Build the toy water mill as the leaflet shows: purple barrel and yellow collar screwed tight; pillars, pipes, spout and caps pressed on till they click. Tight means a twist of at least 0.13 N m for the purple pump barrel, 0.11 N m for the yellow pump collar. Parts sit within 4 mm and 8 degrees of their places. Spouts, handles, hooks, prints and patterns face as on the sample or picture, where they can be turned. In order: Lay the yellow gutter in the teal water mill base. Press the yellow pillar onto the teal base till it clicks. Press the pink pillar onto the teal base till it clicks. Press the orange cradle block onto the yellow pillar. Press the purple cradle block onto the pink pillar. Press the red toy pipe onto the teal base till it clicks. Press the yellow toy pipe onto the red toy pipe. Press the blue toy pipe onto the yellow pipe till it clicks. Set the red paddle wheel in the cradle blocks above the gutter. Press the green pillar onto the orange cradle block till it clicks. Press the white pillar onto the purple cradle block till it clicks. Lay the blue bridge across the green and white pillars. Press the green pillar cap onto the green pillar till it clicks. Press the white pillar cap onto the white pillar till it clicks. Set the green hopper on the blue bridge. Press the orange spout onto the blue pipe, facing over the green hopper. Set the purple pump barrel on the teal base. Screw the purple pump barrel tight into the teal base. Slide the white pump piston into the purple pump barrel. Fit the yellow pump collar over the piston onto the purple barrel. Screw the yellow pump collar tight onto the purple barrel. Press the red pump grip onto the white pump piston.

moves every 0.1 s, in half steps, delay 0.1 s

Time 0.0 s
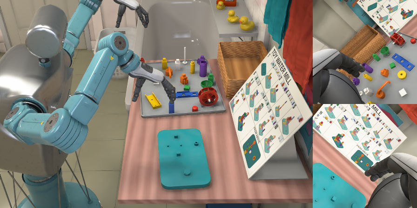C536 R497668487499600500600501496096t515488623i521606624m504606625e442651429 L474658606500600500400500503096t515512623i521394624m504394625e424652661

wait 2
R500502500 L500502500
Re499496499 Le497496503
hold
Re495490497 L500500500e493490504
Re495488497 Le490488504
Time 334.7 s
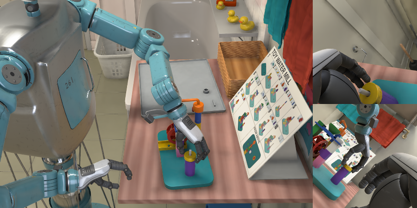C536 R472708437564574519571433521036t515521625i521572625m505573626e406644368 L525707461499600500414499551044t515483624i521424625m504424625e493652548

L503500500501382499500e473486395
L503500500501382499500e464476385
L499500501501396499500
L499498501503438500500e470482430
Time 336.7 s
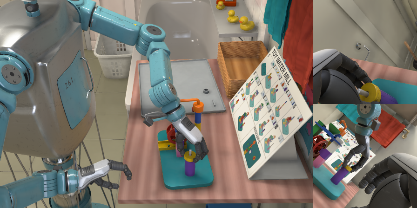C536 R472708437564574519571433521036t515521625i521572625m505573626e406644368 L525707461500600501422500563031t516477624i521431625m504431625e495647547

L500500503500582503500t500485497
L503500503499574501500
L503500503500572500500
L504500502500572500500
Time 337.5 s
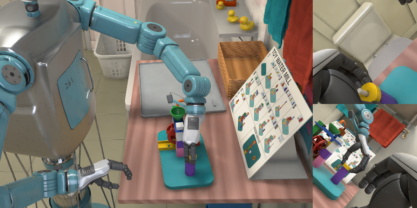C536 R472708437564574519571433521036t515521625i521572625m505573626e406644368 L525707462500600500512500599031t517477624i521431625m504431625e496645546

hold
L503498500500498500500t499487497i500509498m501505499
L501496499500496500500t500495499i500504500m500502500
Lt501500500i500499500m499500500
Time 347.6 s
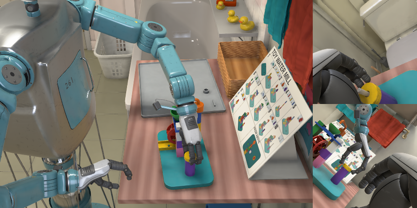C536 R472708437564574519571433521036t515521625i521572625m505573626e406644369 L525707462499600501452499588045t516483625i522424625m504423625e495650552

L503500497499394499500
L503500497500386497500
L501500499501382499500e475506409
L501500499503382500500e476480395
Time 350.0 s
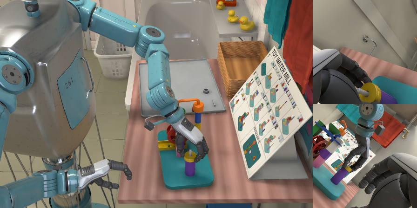C536 R472708437564574519571433521036t515521625i521572625m505573626e406644368 L525708461500600501414500551031t516477624i521431625m504431625e495647546

L500500503499582501500t500485497
L501500501500572503500
L503502503500570503500
L503500503500570500500
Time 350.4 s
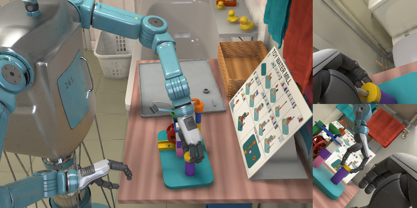C536 R472708437564574519571433521036t515521625i521572625m505573626e406644369 L525708462500600501461499592031t516476624i522431625m504430625e498641551

L504500502500570500500
L503500500499558501500
L500500500499530501500
hold
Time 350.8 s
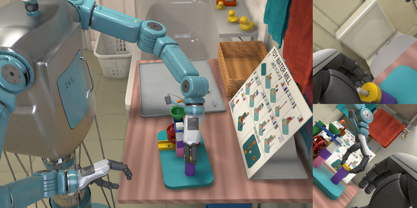C536 R472708437564574519571433521036t515521625i521572625m505573626e406644369 L525708462500600500508500600031t516476624i522431625m504430625e496645546

Lt499488497i499508498
Lt498491498i499506498m501505498
Lt499492499i499505499m500504499
Lt500497500i500502500m500502500
L501496499t501500500i501500500m500499500
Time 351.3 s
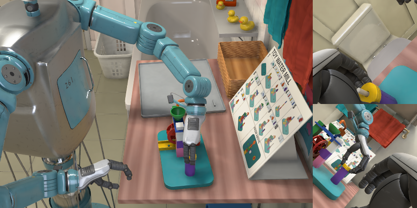C536 R472708437564574519571433521036t515521625i521572625m505573626e406644369 L525708462500600500512500599032t516477624i521431625m504430625e496645546

L501496499500498500500t501500500i501499500m500499500
Lt500501500i500498500m500498500
L500500500500494500500t500502500i500497500m500497500
L500500500500490500500t499504500i500495500m500494500
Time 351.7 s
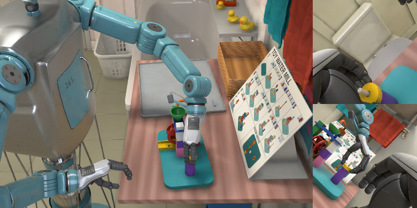C536 R472708437564574519571433521036t515521625i521572625m505573626e406644369 L525707462500600500510500599036t517479625i522429625m504429626e496645546

L500500500500468500500t499504500i500496500e509484522
L500500500500444500500m500497500e511482533
L497500500500430500500t499501500i499499500e504504531
L496500498499422501500e490538522
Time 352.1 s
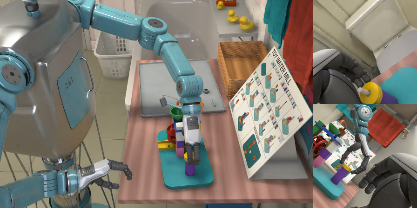C536 R472708437564574519571433521036t515521625i521572625m505573626e406644368 L525707462500600501482499598044t516483625i522424625m504423626e497642550

L500500497499414501500e481552506
L504500499500408500500i500499500
L506500497501396499500
L503500497500386497500
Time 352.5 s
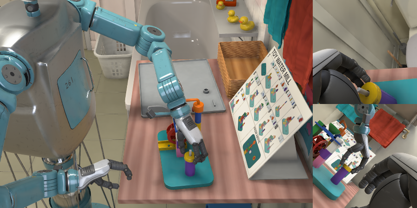C536 R472708437564574519571433521036t515521625i521572625m505573626e406644368 L525707462499600500428499569045t515483625i521424625m504423626e495650551

L501500499500382497500e475510415
L503500500501382499500e472490399
L503500500501382499500e464478385
L501500501501392499500e457474389
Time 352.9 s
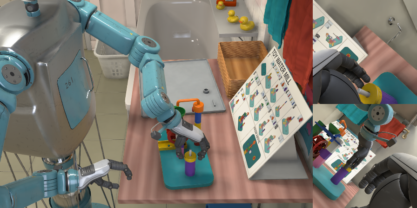C536 R472708437564574519571433521036t515521625i521572625m505573626e406644368 L526707461499600499400499491045t515483625i521423625m504423626e490653535

L499498501501434499500
L499498501503476500500
hold
L500500500500500500500
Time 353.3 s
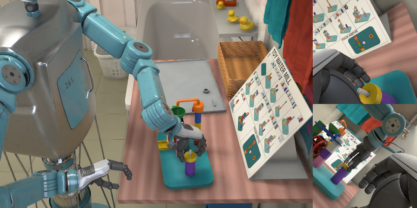C536 R472708437564574519571433521036t515521625i521572625m505573626e406644368 L526707462500600500412500453045t515483625i521423625m504423626e483650520

hold
Lt500499500m500501500
Lt500494500i500505500m500506500
L501502501
L501502501500502500500t500495500i500505500m500506500
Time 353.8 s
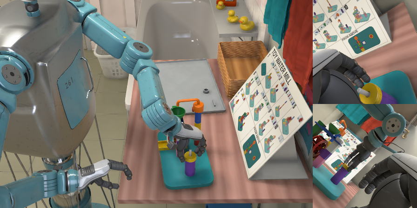C536 R472708437564574519571433521036t515521625i521572625m505573626e406644368 L526707461500600500412500453042t515482625i521424625m504425626e483649520

L500500500t500499500i500505500m500506500
L500500500500510500500i500505500m500506500
L500504500500524500500t500500499i500505500m500500499
L500504500500552500500t500494499i500501500m500502499
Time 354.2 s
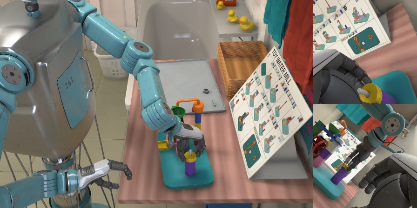C536 R472708437564574519571433521036t515521625i521572625m505573626e406644368 L526707462500600500409500458034t515480625i521431625m504431626e485650522

L499504499501584501500t500487498i500504499m500503499e542500583
L499502499501606501500t501482496i500508497m500506498
L499502501500612500500i500509497
L499502501499614501500t500483496m501507498e530480591
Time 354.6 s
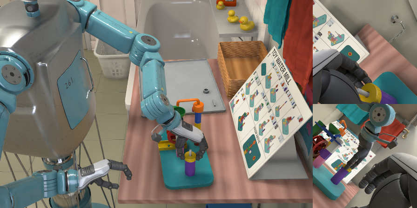C536 R472708437564574519571433521036t515521625i521572625m505573626e406644368 L526708461500600501400500508031t516478624i521432625m504431625e491650536

L499502501500614503500i499509498
L499502501499604501500e520466546
L500502503499588501500
L501502504499576501500
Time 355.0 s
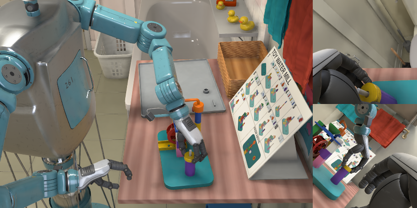C536 R472708437564574519571433521036t515521625i521572625m505573626e406644368 L525708461500600501442499582031t516477624i521431625m504431625e497643551

L503502503500572500500
L503502503500570500500
L503502503500570500500
L501502501499560501500
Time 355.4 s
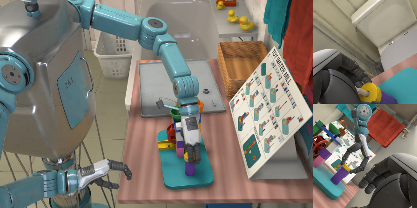C536 R472708437564574519571433521036t515521625i521572625m505573626e406644368 L525708462500600501484499599031t516477624i521431625m504431625e497643550

L501502501499534501500
hold
hold
L501500499t499487497i500509498m500507498
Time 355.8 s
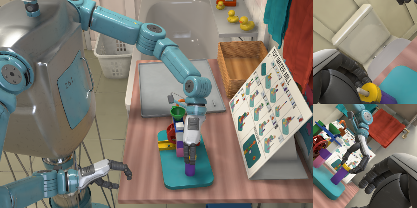C536 R472708437564574519571433521036t515521625i521572625m505573626e406644368 L525708462500600500512500599031t516477624i521431625m504431626e496646546

L501498499t500494499i500504499m500503499
L500498500500498500500t500501500i500499500m500499500
L500498500500496500500
L500498500500494500500t500501500i500498500m500498500
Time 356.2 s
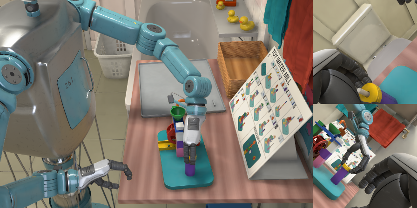C536 R472708437564574519571433521036t515521625i521572625m505573626e406644368 L525708462500600500511500599033t516478624i521431625m504430626e496646546

L500498500500488500500t500502500i500498500m500498500
L500500500500466500500t500504500i500495500m500495500
L500500500500444500500t499505500i500495500m500495500
L501500499500432500500t499503500
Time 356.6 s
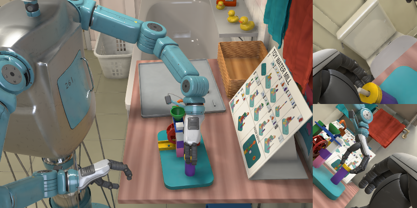C536 R472708437564574519571433521036t515521625i521572625m505573626e406644368 L525708462500600500499500600038t516480624i521427625m504427626e496645548

L499500499500428500500
L499500499500426500500
L500500497500424500500
L502500496499412501500
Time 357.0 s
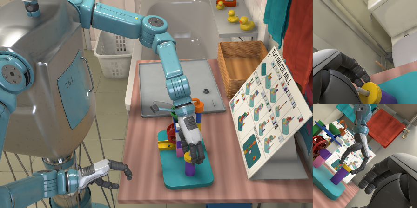C536 R472708437564574519571433521036t515521625i521572625m505573626e406644368 L525708462500600501445499583045t515483624i521424625m504424626e497642551

L503500497499396499500
L504498499499386499500e477522427
L504498499500382500500
L503500500501380499500
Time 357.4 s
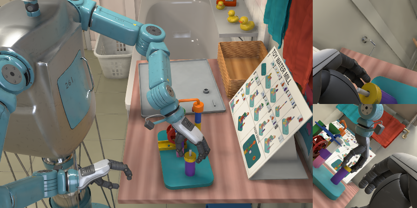C536 R472708437564574519571433521036t515521625i521572625m505573626e406644369 L526707461500600500403500523045t515483624i521424625m504423626e493647537

L500502500501382499500e446506382
L497502503501412499500
L497500503503456500500
L499500501501488501500
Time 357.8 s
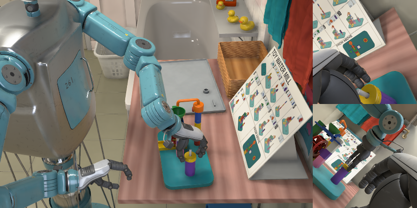C536 R472708437564574519571433521036t515521625i521572625m505573626e406644368 L526707461500600500409500458045t515483624i521424625m504423626e485648521

L500500500
hold
Lt500495500i500503500m500504500
Lt500494500i500505500m500506500
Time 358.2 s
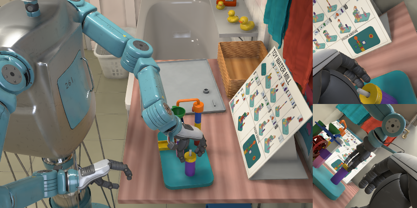C536 R472708437564574519571433521036t515521625i521572625m505573626e406644368 L526707461500600500412500453045t515483624i521424625m504424626e484648519

L500500500500502500500t500494500
Lt500495500i500505500m500506500
L501502501500504500500t500501500i500505500m500506500
L501504501500516500500m500501499
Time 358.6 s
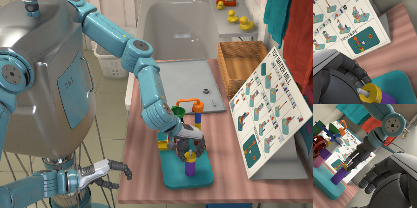C536 R472708437564574519571433521036t515521625i521572625m505573626e406644368 L526707461500600500411500454034t515479625i521430625m504430626e484648520

L500504500500536500500t500496499i500501500m500502499
L499504499500568500500t500487498i499503499m500502499
L499502499500596500500t500482496i499507498m500505499e546492593
L499502501500610500500t501482496i499508498m500506498
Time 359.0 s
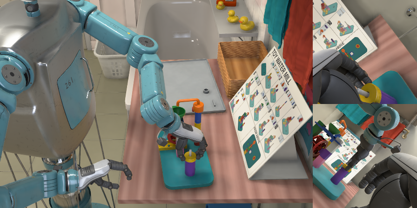C536 R472708437564574519571433521036t515521625i521572625m505573626e406644368 L526708461500600500401500488032t516478624i521431625m504431625e488649528

L500502503500612503500i500509498
L500502503500612503500t500484496e527476581
L500502503499610501500
L500502503499596501500e517464533
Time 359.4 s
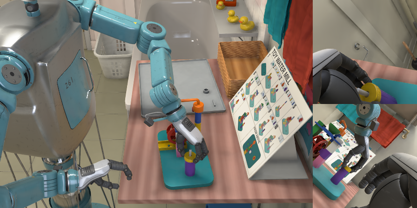C536 R472708437564574519571433521036t515521625i521572625m505573626e406644368 L525708461500600501423499564031t517477624i521431625m503431625e496645546

L500502503499578501500
L503502503500570500500
L503502503500568500500
L504502502500568500500
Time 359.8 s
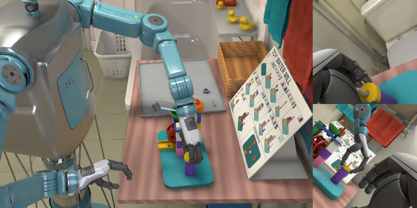C536 R472708437564574519571433521036t515521625i521572625m505573626e406644368 L525708462500600501471499596031t516476624i521431625m503431625e498640551

L504502502501568501500
L503500500499552501500
L501500501499526501500t498485497
hold
